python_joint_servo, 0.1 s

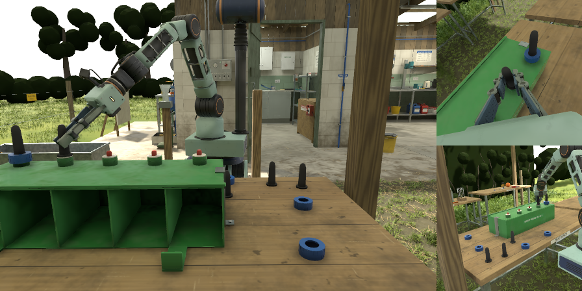R joints 17 25 1 99 -63 16 -106, 680 -263 211, 63 -44 -64, -58 -82 -1, 20. Torso joints 249. Base. Camera 1346 255 350, -96 -16 -21, -16 99 -1
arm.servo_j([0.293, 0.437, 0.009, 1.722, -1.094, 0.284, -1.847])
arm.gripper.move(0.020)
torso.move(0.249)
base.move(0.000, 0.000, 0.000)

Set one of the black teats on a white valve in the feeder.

arm.servo_j([0.296, 0.439, 0.013, 1.720, -1.090, 0.286, -1.851])
arm.gripper.move(0.017)
